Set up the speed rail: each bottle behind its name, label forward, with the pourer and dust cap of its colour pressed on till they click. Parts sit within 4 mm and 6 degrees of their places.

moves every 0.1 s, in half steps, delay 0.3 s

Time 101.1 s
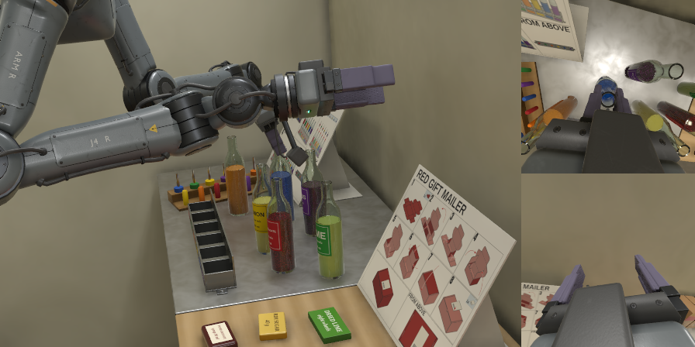C519 R539561518600497504502454411094e402570482 L497645723534594507521499402025e431585643

L490430488503472499500
R500500500498500499500 L475454471503472499500
L461472462501470498500
L450488447500468500500
L442494439500466500500
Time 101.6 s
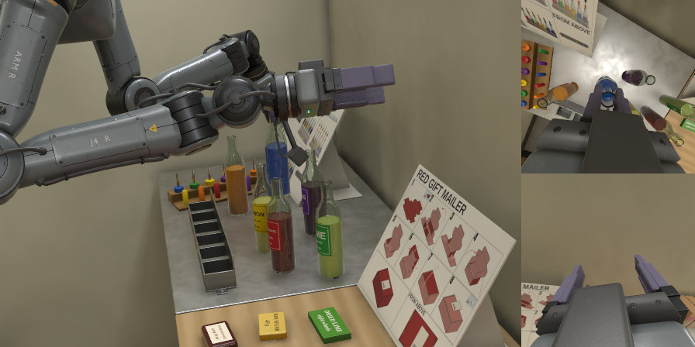C519 R539561518600497504502454411094e402570482 L495625721530594516547500411025e421588648

L437498435500466500500
L438498434500466500500
L439498434500466500500
L441498435500466500500
R500500500 L448498433499468502500
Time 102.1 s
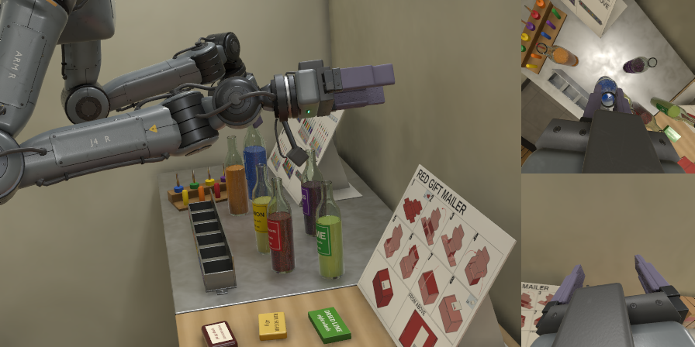C519 R539561518600497504502453412094e402570482 L480623705524594525572499431025e393588654

L455498434501470503500
L458498431502470501500
L458498431502468501500
L459498427501466503500
L461496428501464503500
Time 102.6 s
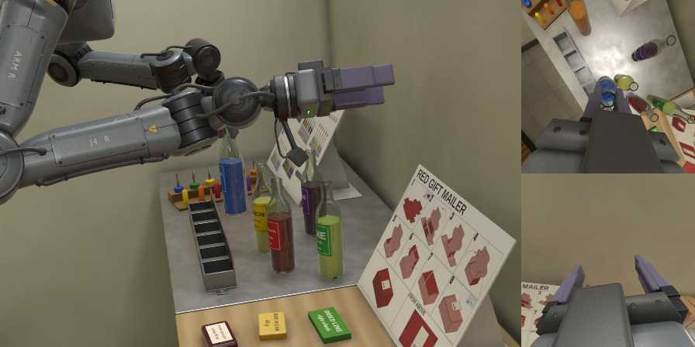C519 R539561518600497504502453412094e402570482 L466623685516594530590498456025e377571694

L467500434502468501500
L476508446503474499500
L486512465501480498500
L494512481500488500500
L497506490500494500500
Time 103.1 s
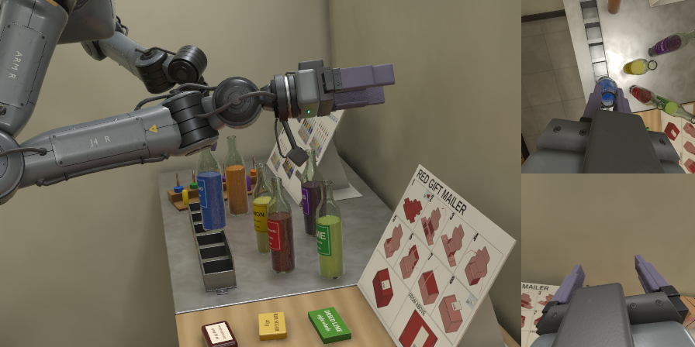C519 R539561518600497504502453412094e402570482 L454624665505594534599500485025e394560713

hold
hold
hold
hold
hold
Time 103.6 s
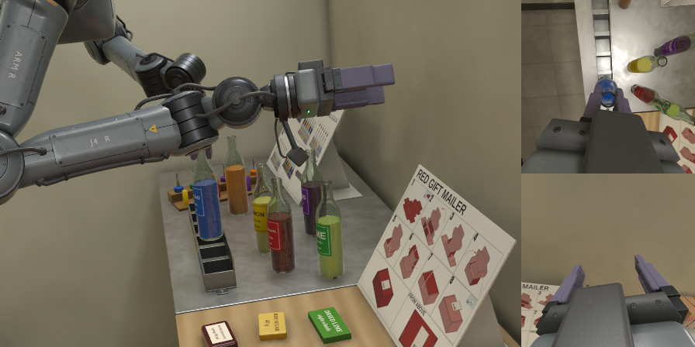C519 R539561518600497504502453412094e402570482 L452626661503594534600500494025e397563711

hold
L502498501
hold
hold
L500500500
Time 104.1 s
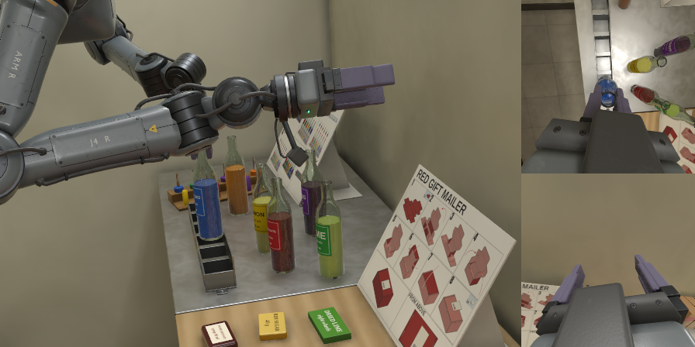C519 R539561518600497504502453412094e402570482 L453626661503594534600500494025e397563711

L500516500502500501500
L500534500
L500550500
L500558500
L500554500
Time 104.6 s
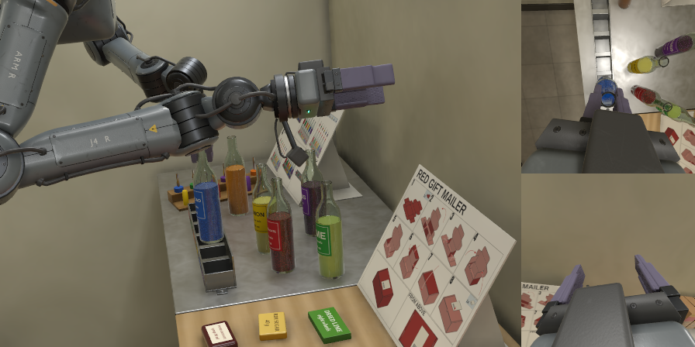C519 R539561518600497504502453412094e402570482 L453629661502594535600500494025e397564710

L500542500
L500530500
L500520500
L500512500
L500506500
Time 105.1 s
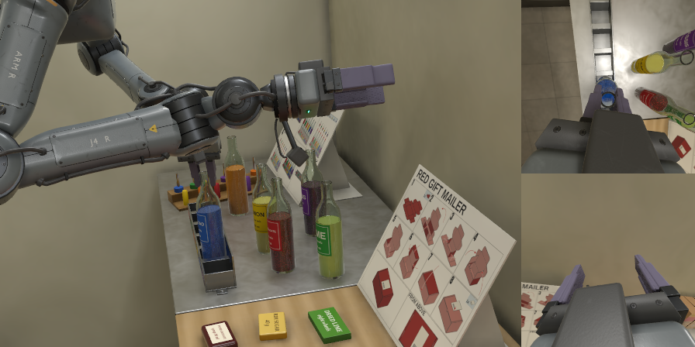C519 R539561518600497504502453412094e402570482 L453644661502594535600500494025e394568704

hold
hold
L500500500500500500519
hold
hold
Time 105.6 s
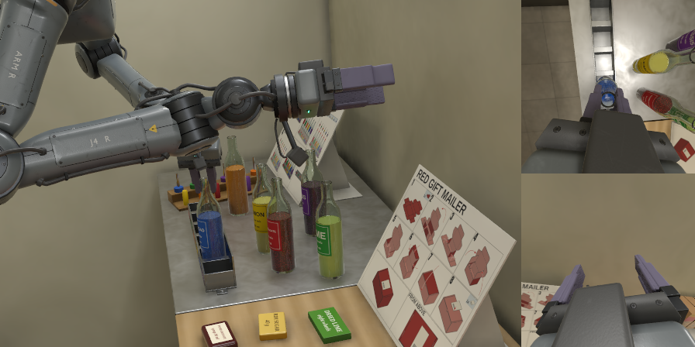C519 R539561518600497504502453412094e402570482 L453647661502594535600500494025e393570702

hold
hold
hold
L500498500
L502478501
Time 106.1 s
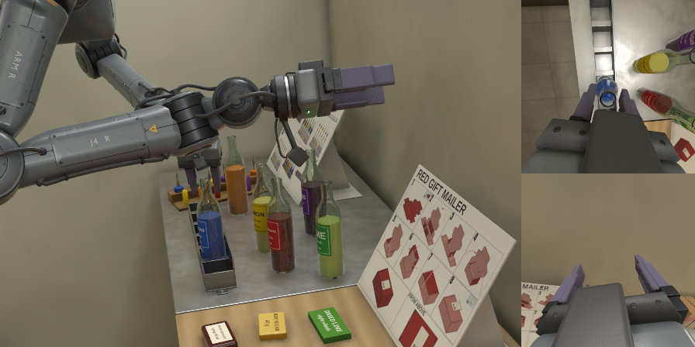C519 R539561518600497504502453412094e402570482 L453647661502594535600500494044e393570702

L503458503
L514454509498500499500
L528460517496500500500
L553472529491500501500
L575482544489502502500
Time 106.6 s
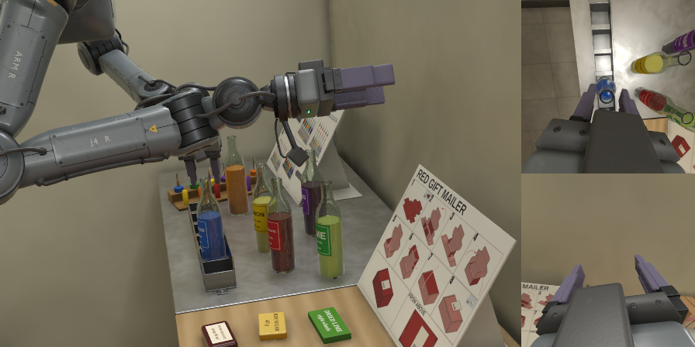C519 R539561518600497504502453412094e402570482 L453641662502594535600500494044e394568705

L585490553487502501500
L588492557487502501500
L581496552489502500500
L571500544489502500500
L549506529
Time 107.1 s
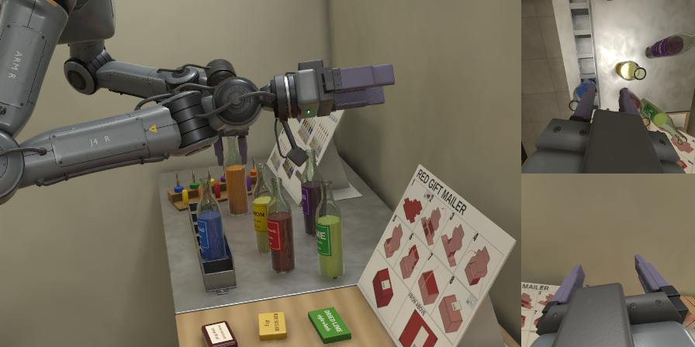C519 R539561518600497504502453412094e402570482 L471635673501597524600500493044e389576691

L527512514498500499500
L512510509
hold
hold
hold
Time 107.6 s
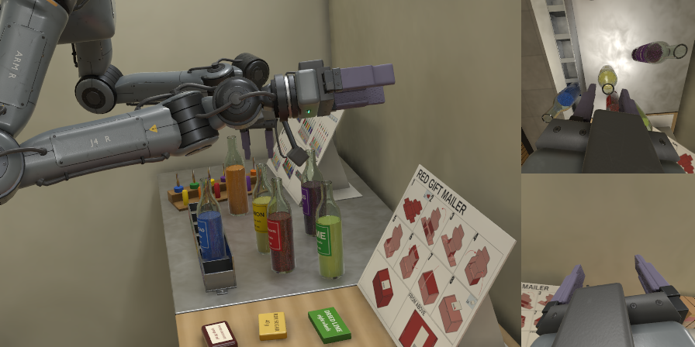C519 R539561518600497504502453412094e402570482 L485636681501598517600500492044e397585675

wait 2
L501518498498500499500
L499536497
L498546495
L500546500
L500536500
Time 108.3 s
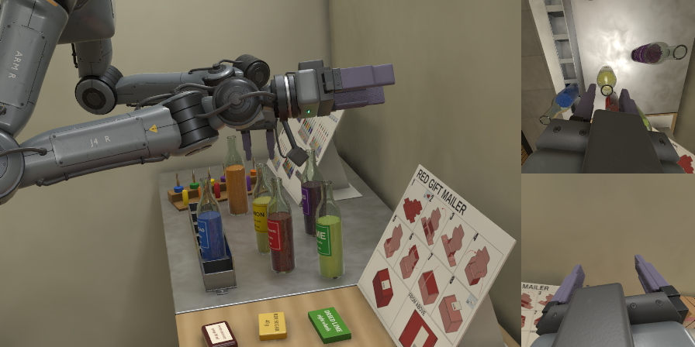C519 R539561518600497504502453412094e402570482 L485638682502598517600500492044e397585673

L500522500
L500510500
hold
hold
L500500500500500500460
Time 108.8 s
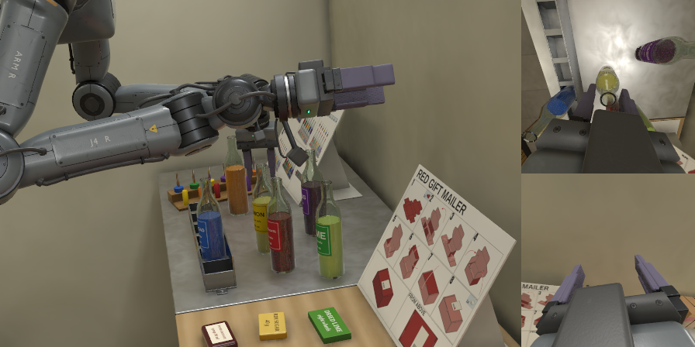C519 R539561518600497504502453412094e402570482 L485648681501599517600500492044e397587664

L500500500500500500460
L500500500500500500460
hold
L500500500500500500464
hold
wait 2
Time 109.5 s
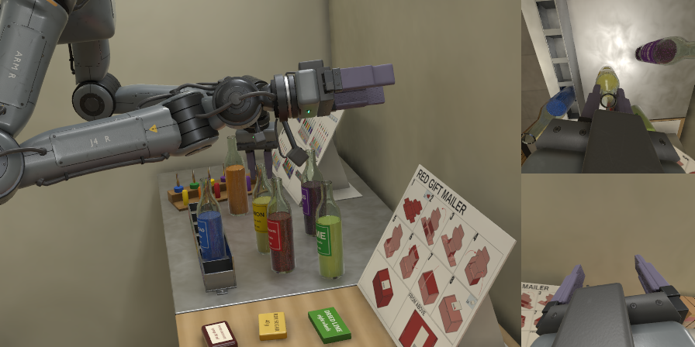C519 R539561518600497504502453412094e402570482 L485648681502599517600500492026e397587664

hold
hold
hold
L502476501500504500500
L500450500500508500500
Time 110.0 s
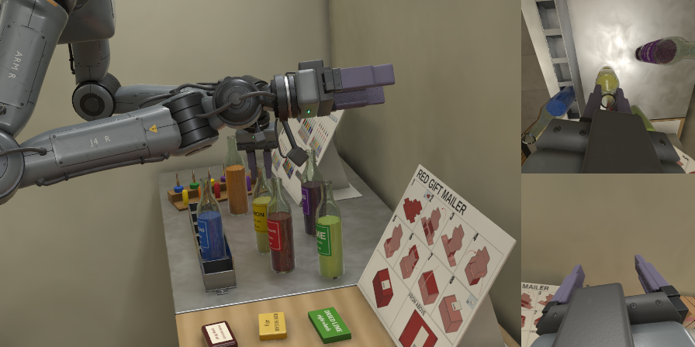C519 R539561518600497504502453412094e402570482 L485648681502599517600500492026e397587664

L503420503500514500500
L499402502500516500500
L489410500501516498500
L474434501501516498500
L447460499501516498500
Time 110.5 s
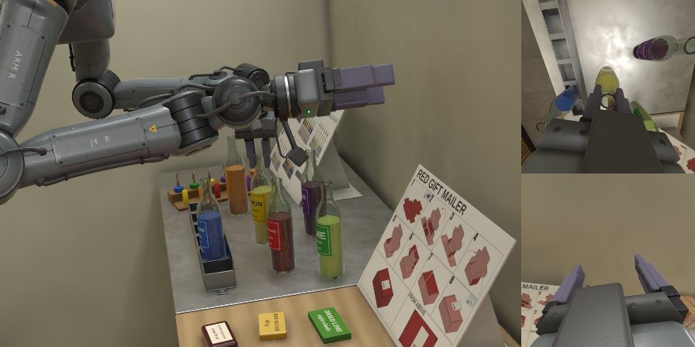C519 R539561518600497504502453412094e402570482 L485639681502599516599501486026e397586671

L423478499500518500500
L405490498502520501500
L398496498502520501500
L405504498499518502500
L422510498499514502500
